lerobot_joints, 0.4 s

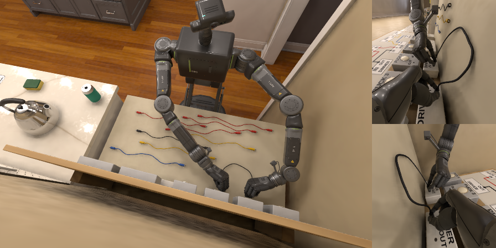R joints 82 -10 -90 41 101 -5 -64, 684 233 44, 71 30 -64, 1 90 43, 0, tips 15 35 124, 16 56 125, 6 44 72, -10 40 64, -21 39 58. L joints 99 48 -124 48 12 53 30, 685 363 45, 71 -19 -68, 1 97 -26, 0, tips 14 -36 124, 16 -56 125, 7 -44 71, -10 -40 63, -21 -39 57. Torso joints 217. Base. Camera 786 109 1013, -39 -13 -91, -23 97 -4
{"right_j1.pos": 81.8, "right_j2.pos": -9.8, "right_j3.pos": -90.1, "right_j4.pos": 40.9, "right_j5.pos": 100.8, "right_j6.pos": -5.4, "right_j7.pos": -64.2, "right_grip.pos": 0, "right_thumb_x.pos": 15.2, "right_thumb_y.pos": 34.6, "right_thumb_z.pos": 124.1, "right_index_x.pos": 16.1, "right_index_y.pos": 55.8, "right_index_z.pos": 124.8, "right_middle_x.pos": 6.4, "right_middle_y.pos": 43.8, "right_middle_z.pos": 72.0, "right_ring_x.pos": -10.1, "right_ring_y.pos": 40.3, "right_ring_z.pos": 64.1, "right_little_x.pos": -21.1, "right_little_y.pos": 39.2, "right_little_z.pos": 58.0, "left_j1.pos": 99.1, "left_j2.pos": 48.0, "left_j3.pos": -124.2, "left_j4.pos": 47.8, "left_j5.pos": 11.8, "left_j6.pos": 53.1, "left_j7.pos": 30.4, "left_grip.pos": 0, "left_thumb_x.pos": 14.5, "left_thumb_y.pos": -35.9, "left_thumb_z.pos": 123.9, "left_index_x.pos": 16.1, "left_index_y.pos": -56.0, "left_index_z.pos": 125.4, "left_middle_x.pos": 6.6, "left_middle_y.pos": -43.8, "left_middle_z.pos": 71.1, "left_ring_x.pos": -9.8, "left_ring_y.pos": -40.0, "left_ring_z.pos": 63.1, "left_little_x.pos": -21.0, "left_little_y.pos": -39.1, "left_little_z.pos": 57.0, "t1.pos": 216.9, "forward.pos": 0.0, "left.pos": 0.0, "turn_left.pos": 0.0}

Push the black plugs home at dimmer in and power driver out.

{"right_j1.pos": 79.7, "right_j2.pos": -10.2, "right_j3.pos": -83.8, "right_j4.pos": 39.1, "right_j5.pos": 102.1, "right_j6.pos": -8.4, "right_j7.pos": -72.0, "right_grip.pos": 0, "right_thumb_x.pos": 22.0, "right_thumb_y.pos": 77.9, "right_thumb_z.pos": 99.3, "right_index_x.pos": 25.0, "right_index_y.pos": 18.2, "right_index_z.pos": 100.1, "right_middle_x.pos": 6.4, "right_middle_y.pos": 43.9, "right_middle_z.pos": 67.6, "right_ring_x.pos": -10.1, "right_ring_y.pos": 40.3, "right_ring_z.pos": 60.1, "right_little_x.pos": -21.0, "right_little_y.pos": 39.7, "right_little_z.pos": 54.3, "left_j1.pos": 98.5, "left_j2.pos": 46.8, "left_j3.pos": -124.0, "left_j4.pos": 45.2, "left_j5.pos": 12.0, "left_j6.pos": 54.5, "left_j7.pos": 30.8, "left_grip.pos": 0, "left_thumb_x.pos": 21.5, "left_thumb_y.pos": -77.9, "left_thumb_z.pos": 99.6, "left_index_x.pos": 25.9, "left_index_y.pos": -14.9, "left_index_z.pos": 97.6, "left_middle_x.pos": 6.6, "left_middle_y.pos": -43.9, "left_middle_z.pos": 66.4, "left_ring_x.pos": -9.8, "left_ring_y.pos": -40.1, "left_ring_z.pos": 58.3, "left_little_x.pos": -20.9, "left_little_y.pos": -39.5, "left_little_z.pos": 54.2, "t1.pos": 216.9, "forward.pos": -0.1, "left.pos": -0.1, "turn_left.pos": 0.0}
